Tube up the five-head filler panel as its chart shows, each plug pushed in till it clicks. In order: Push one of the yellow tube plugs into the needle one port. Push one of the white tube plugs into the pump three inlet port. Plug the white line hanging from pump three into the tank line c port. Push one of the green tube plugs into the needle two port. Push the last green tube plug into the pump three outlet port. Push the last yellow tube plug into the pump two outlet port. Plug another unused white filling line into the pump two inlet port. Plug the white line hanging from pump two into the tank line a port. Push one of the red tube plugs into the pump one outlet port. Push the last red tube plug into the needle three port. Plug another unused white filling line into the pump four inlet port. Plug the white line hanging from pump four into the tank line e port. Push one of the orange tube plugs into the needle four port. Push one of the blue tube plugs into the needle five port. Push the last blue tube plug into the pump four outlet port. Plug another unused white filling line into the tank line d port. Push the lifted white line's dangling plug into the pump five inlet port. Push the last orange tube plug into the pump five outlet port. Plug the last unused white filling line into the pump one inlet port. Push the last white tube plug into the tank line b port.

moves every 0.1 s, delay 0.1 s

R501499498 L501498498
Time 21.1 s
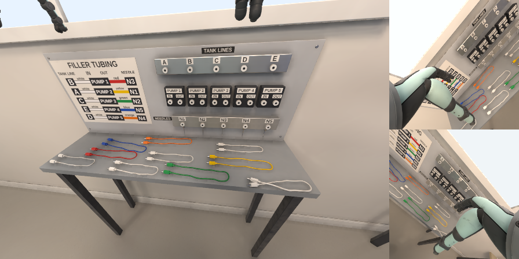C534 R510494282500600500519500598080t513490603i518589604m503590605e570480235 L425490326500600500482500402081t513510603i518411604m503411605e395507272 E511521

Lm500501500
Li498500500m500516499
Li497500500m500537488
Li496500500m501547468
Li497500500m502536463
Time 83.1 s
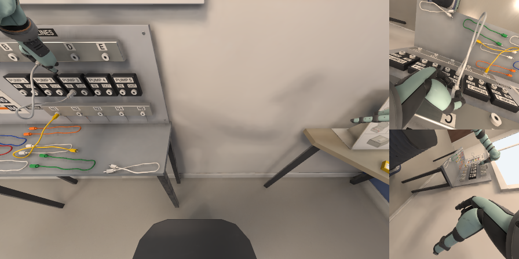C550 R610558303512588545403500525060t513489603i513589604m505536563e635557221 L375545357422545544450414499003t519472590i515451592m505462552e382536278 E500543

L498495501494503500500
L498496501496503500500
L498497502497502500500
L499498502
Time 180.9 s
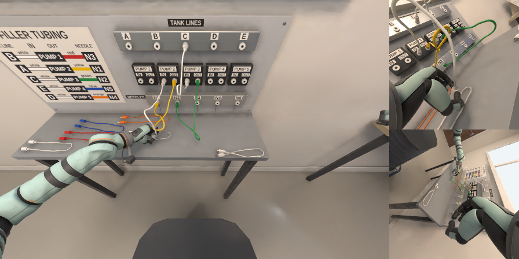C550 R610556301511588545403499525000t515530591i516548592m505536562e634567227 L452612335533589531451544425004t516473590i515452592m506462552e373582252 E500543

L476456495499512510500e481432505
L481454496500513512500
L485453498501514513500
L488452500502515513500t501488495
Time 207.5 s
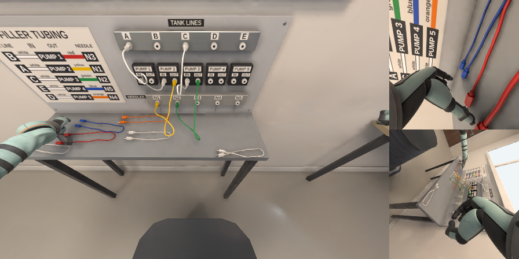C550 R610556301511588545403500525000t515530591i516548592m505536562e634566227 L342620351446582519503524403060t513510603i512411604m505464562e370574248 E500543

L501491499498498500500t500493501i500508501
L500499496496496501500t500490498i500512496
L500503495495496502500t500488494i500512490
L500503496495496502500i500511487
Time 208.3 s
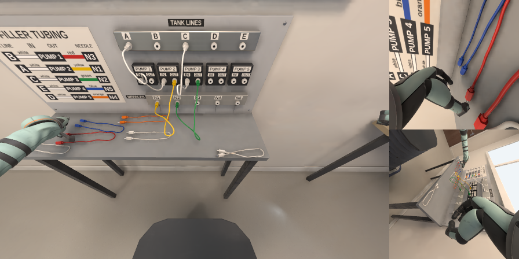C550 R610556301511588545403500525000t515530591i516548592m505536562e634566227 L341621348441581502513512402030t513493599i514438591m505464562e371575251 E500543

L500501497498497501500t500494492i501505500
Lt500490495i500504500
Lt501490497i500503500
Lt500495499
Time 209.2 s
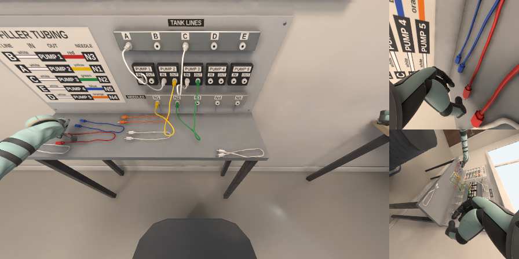C550 R610556301511588545403500525000t515530591i516548592m505536562e634566227 L341621347441580499515510402015t514480591i514443592m505464562e371575252 E500543

L500513498508500501500t500499500i500501500
L500514499506500501500t500498499i500503499
L500512499t500499500i500499500
L500509499
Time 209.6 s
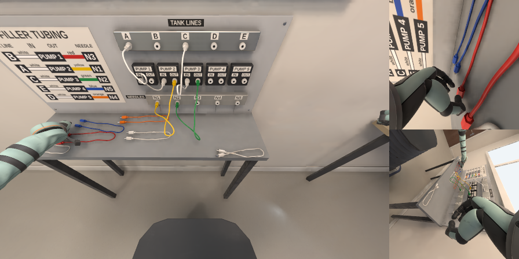C550 R610556301511588545403499525000t515530591i516548592m505536562e634566227 L341627347440579506515518403011t514478590i515445591m505464562e372580250 E500543

L500505499
L500502499
hold
Lt502501501
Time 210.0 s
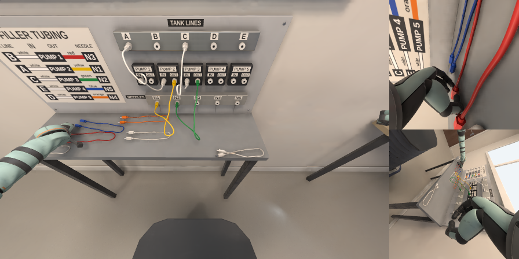C550 R610556301511588545403499525000t515530591i516548592m505536562e634567227 L341629347439579506515518403011t513477589i514444591m505464562e372581250 E500543

Lt502499501i500502500
Lt502496501i500504500
Li500504500
Li501504501
Li501505501
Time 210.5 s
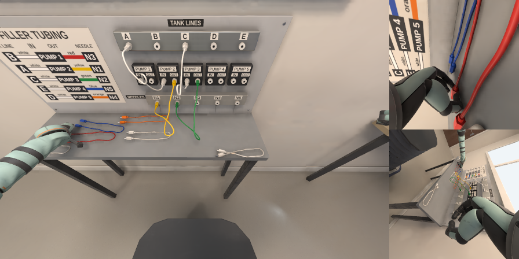C550 R610556301511588545403499525000t515530591i516548592m505536562e634566227 L341629347439579506515518403006t513474590i515447592m505464562e372581250 E500543

Lt502498501i500503500
Lt502499499i501504497m500500499
Lt502494497i501508495m500500497
Lt503489495i502511493
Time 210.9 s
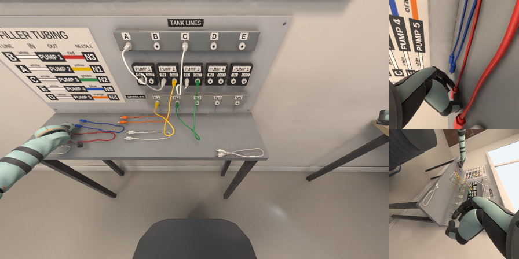C550 R610556301511588545403499525000t515530591i516548592m505536562e634566227 L341629347439579506515518403004t513473589i515449591m505464561e372581250 E500543

L500501499m500500497
Lt503488495i502512493m500500497
hold
Lm500500497
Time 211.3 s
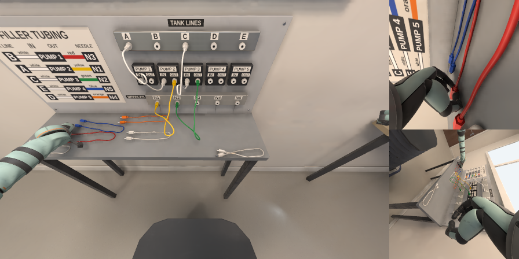C550 R610556301511588545403499525000t515530591i516548592m505536562e634566227 L341629347439579506515518403004t513472589i515449591m505463557e372581250 E500543

L500499500
L500490501
L500478502501501500500m500500498
L502465502501504499500t502493498i502509496m500500498e491477498
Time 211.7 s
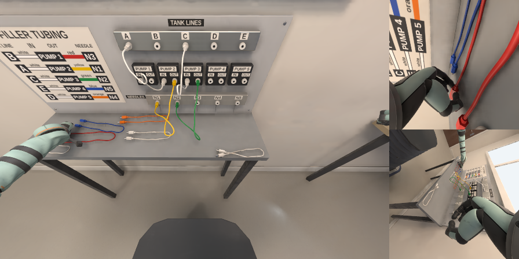C550 R610556301511588545403500525000t515530591i516548592m505536562e634566227 L341625348439579506515519403003t514472589i515450591m505463555e372579250 E500543

L506456503501507499500t502497499i501506497
L511452503501510499500t502496499m500499498
L515453502501513499500t501494498i501508496m500499499
L521455501501515498500t501492497
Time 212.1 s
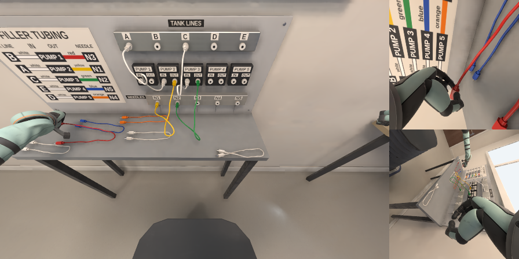C550 R610556301511588545403500525000t515530591i516548592m505536562e634567227 L346606350442580516500520402004t515473590i515450592m505463553e367565247 E500543

L527458500501517498500t501491496i502510495
L532462498501518498500t501490496i502511494
L536466497502520497500t501489495i502512493
L539470496502521497500
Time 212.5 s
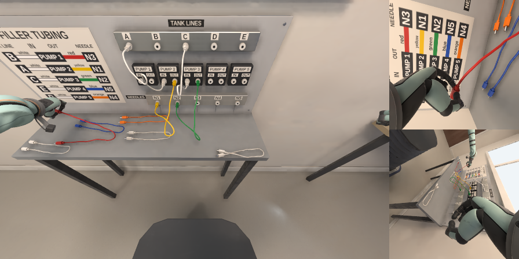C550 R610556301511588545403500525000t515530591i516548592m505536562e634567227 L360590350451581532475523406003t514472589i520451592m505463553e365551242 E500543

L541474496501521497500t502488495i498512493
L544477496501522497500
L545480497501523496500
L546484498500523496500
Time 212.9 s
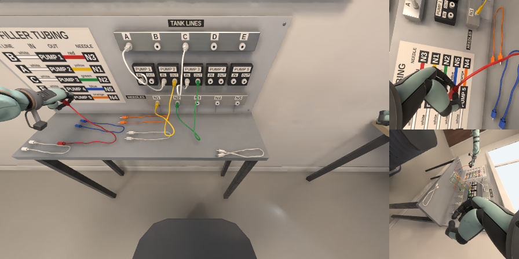C550 R610556301511588545403500525000t515530591i516548592m505536562e634567227 L379580350467582547447525419003t513472589i515451592m505463553e366540240 E500543

L547488498500524496500
L548493499500524496500
L549496500500523496500
L549500501500523496500
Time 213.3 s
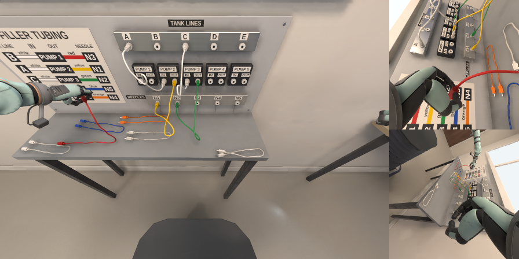C550 R610556301511588545403500525000t515530591i516548592m505536562e634567227 L401577350488583555424528441002t513472589i515451592m505463553e366546244 E500543

L549503502500523497500
L549503502500522497500
L549503501499521497500
L549501500499519497500
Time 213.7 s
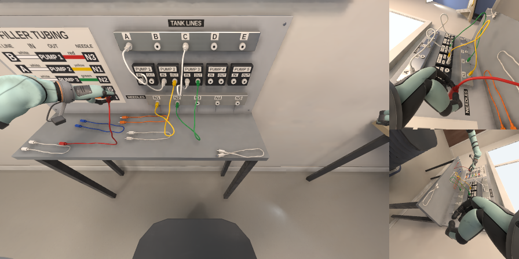C550 R610556301511588545403500525000t515530591i516548592m505536562e634567227 L423579351510583554410531469002t513472589i515451592m505463553e369560256 E500543

L548498501499518497500
L544493507499516498500
L538491516499514498500t504490496i502511493
L525493529499512498500t504489495i502512492
